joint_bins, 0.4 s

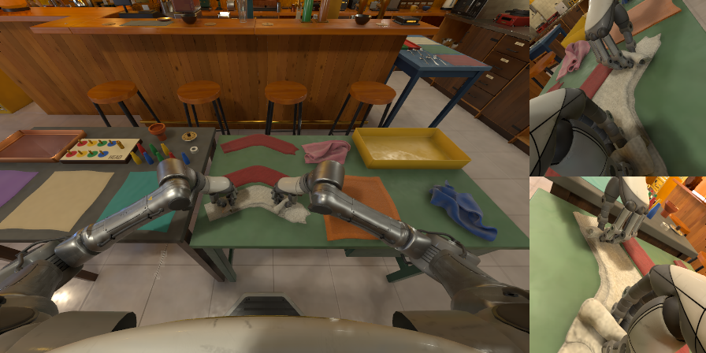R joints 25 39 -46 131 42 -72 9, 481 -69 822, 2 2 -100, 47 88 3, 16, tips 16 35 134, 25 66 135, 6 67 135, -11 67 131. L joints 21 48 -39 132 53 -67 0, 482 145 823, 1 -2 -100, -44 90 -2, 12, tips 16 -37 134, 25 -65 135, 6 -65 135, -11 -65 131. Torso joints 703. Base. Head 0 50. Camera 130 2 1398, 64 0 -77, 0 -100 0

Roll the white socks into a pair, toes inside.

126 130 128 129 128 130 127 63 128 126 128 128 132 128 128 132 128 128 132 128 126 131 129 129 129 129 127 53 128 130 128 128 125 128 128 125 128 128 125 128 128 128 128 128 128 128
